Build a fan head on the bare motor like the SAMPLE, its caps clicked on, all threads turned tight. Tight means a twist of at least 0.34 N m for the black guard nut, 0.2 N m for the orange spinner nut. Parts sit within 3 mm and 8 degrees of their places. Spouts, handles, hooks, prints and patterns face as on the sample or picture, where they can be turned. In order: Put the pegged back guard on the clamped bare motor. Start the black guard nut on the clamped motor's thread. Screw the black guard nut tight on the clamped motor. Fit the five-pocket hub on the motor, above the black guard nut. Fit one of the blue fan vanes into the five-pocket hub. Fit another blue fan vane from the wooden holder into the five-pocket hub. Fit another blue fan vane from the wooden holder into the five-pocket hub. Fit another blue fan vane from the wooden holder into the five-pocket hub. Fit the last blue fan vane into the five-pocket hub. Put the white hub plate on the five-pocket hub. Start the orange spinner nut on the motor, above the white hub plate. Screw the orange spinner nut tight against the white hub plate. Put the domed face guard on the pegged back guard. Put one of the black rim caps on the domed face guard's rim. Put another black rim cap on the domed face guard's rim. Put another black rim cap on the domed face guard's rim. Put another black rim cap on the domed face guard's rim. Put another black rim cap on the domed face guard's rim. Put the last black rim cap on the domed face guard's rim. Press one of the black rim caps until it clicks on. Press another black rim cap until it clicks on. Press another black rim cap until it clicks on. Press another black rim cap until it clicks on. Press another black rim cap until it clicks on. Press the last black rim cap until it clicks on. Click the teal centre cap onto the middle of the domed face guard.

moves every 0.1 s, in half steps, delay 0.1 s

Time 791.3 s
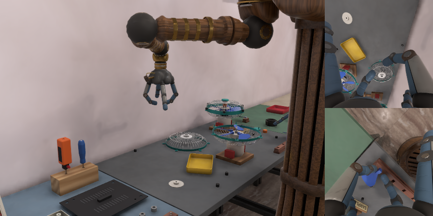C513 R703652711491599508433500426023t500479678i643500660m500521679r360500663e791535662 L495590630501600500401501485034t500527663i646500657m500473662r356500659e480499529

hold
hold
Rt500504500i503500498m500496500
hold
Rt500504500m500496500
R502500499t500504500m500496500
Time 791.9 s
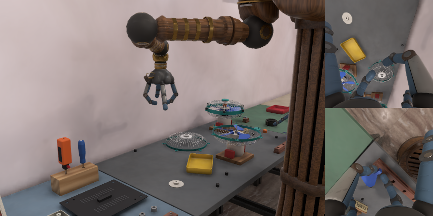C513 R702653711491599508433500426016t500482678i645500658m500518679r360500663e791535662 L495590630501600500401501485034t500527663i646500657m500473662r356500659e480499529

Rt500504500m500496500
Rt500504500m500496500
Rm500495500
Rt500501499m500498499
Rt500505497i497500503m500493496r496500496
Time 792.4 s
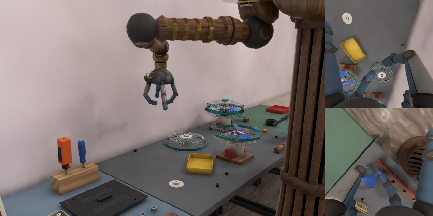C513 R703653711491599508433500426009t500486679i646500657m500514679r360500663e791535662 L495590630501600500401501485034t500527663i646500657m500473662r356500659e480499529

Rt500509494i492500506m500488492r500501500
R502496499t500510494m500486491r504500503
R501488497i492500506m500487492r506500504
R501476497i492500506r505500504
R500466500i492500505r502500501
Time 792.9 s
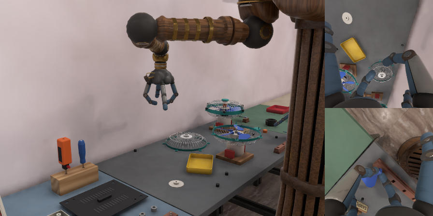C513 R703652711491599508433500426006t500487678i638500664m500513678r367500669e791535662 L495590630501600500401501485034t500527663i646500657m500473662r356500659e480499529

R497448495500502500500i492500505
R492426486498508501500i492500505r499500499
R473416474497520499500i492500505
R447418461495536499500i491500505
R423430452495550499500i491500504r496500497
